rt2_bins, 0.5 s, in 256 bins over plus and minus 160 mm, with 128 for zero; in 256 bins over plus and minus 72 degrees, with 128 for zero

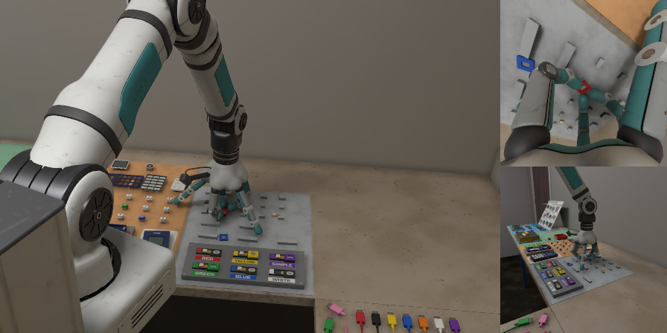R 621 54 7, -1 0 -100, 100 -2 -1, 19, tips 0 -17 133, 111 -36 131, 10 14 133, -10 14 133, -108 -35 133. Base. Camera -356 -451 822, 77 35 -53, 44 -90 4

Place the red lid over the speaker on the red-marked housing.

0 128 128 133 128 128 128 229 128 127 128 126 129 130 128 128 128 128 128 128 129 128 129 128 128 128
